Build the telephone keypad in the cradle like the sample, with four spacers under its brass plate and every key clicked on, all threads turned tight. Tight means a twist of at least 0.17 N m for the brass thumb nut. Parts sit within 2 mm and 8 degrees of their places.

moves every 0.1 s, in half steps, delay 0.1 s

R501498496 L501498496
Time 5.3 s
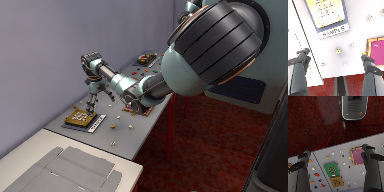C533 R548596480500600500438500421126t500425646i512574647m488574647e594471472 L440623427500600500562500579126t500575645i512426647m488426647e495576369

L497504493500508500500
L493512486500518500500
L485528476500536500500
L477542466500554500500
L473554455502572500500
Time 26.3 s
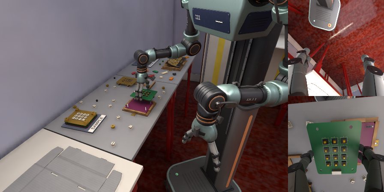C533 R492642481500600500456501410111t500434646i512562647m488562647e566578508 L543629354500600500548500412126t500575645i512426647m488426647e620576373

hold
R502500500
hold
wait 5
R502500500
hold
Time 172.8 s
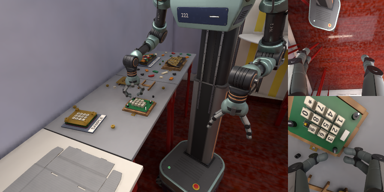C533 R475646487500600500401500485035t500473630i512525631m488525631e519565549 L579629381500600500585500448126t500575645i512426647m488426647e636576436

R436478574500418500500
R428488584500408498500
R427496586500406498500
R428498582500408500500
R431496579500410502500
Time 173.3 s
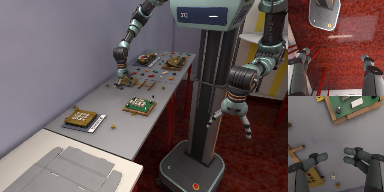C533 R458641507501600500438500421035t500473630i512525631m488525631e491538564 L579629382500600500585500448126t500575645i512426647m488426647e636576436

R438498574500418502500
R446504568500426500500
R449510562500430500500
R455516553500436500500
R465520545502446500500
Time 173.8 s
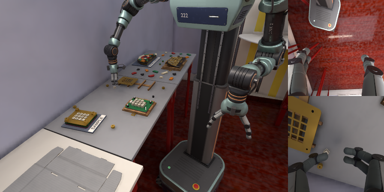C533 R441642527500600500509500400035t500473630i512525631m488525631e479524563 L579629381500600500585500448126t500575645i512426647m488426647e636576436

R480520526502466502500
R491518512502482502500
R499512504500492500500
R502506500500498500500
hold
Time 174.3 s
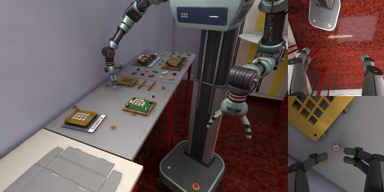C533 R435648534500600500537500407035t500473630i512525631m488525631e484534562 L579629382500600500585500448126t500575645i512426647m488426647e636576436

hold
hold
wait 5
R502496498
hold
hold
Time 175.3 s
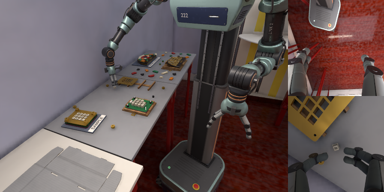C533 R435648534500600500537500407035t500473630i512525631m488525631e484534562 L579629382500600500585500448126t500575645i512426647m488426647e636576436

hold
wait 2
R502506500t500507500i500495500m500495500
R500514498
R500522498500498500500i500495500m500495500
R500524498i500495500m500495500
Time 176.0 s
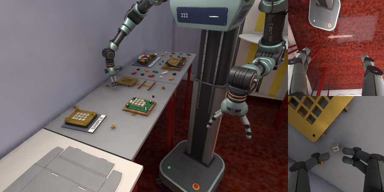C533 R435650534500600500537500407026t500479630i512521631m488521631e486537562 L579629382500600500585500448126t500575645i512426647m488426647e636576436

R502522498t500502499i500495500m500495500
R502514498i500495500m500495500
R502506498t500503500i500495500m500495500
Rt500503500i500495500m500495500
Rt500503500i500495500m500495500
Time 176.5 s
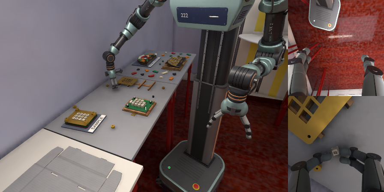C533 R435655534500600500538500407016t500482629i512515631m488514631e489544559 L579629382500600500585500448126t500575645i512426647m488426647e636576436

Rt500504500i500495500m500495500
Rt500504500i500495500m500495500
Rt500504500i500495500m500495500
Rt500499499i500500499m500495500
Rt500502498i500498498m500500499
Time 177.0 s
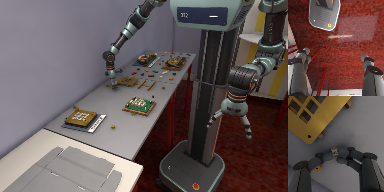C533 R435655534500600500538500407007t500485630i512511632m488507631e489544559 L579629381500600500585500448126t500575645i512426647m488426647e636576436

Rt500503498i500497498m500500499
hold
Rt500504499i500496499m500499500
hold
R502496500i500496498
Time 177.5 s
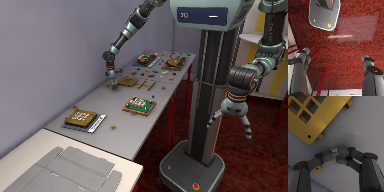C533 R435655534500600500538500407006t500486630i512511631m488506630e489544559 L579629382500600500585500448126t500575645i512426647m488426647e636576436

R502488500
R502476498
R505458495500506500500
R511446488500514500500
R527452473500532500500
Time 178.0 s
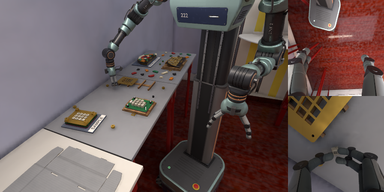C533 R436647533500600500533500406006t500486630i512512632m488506630e484533563 L579629382500600500585500448126t500575645i512426647m488426647e636576436

R543460456500550500500
R553472446500562500500
R556484443500570500500
R558492441500574500500
R564496436498580500500
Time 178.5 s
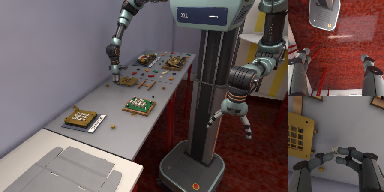C533 R449641519500600501476501403006t500486630i512512632m488506630e480525564 L579629381500600500585500448126t500575645i512426647m488426647e636576436

R569498429498586500500
R577498423500594500500
R580498420500600500500
R580498416500602500500
R580498416500600500500
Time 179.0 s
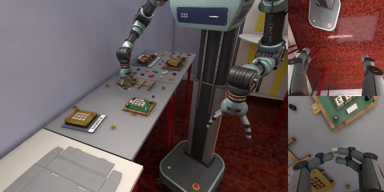C533 R469641498500600500409500458006t500486630i512512632m488506630e504550561 L579629382500600500585500448126t500575645i512426647m488426647e636576436

R578498419500596500500
R577500421500594500500
R572500426500590500500
R566500433500582500500
R553506446500566500500
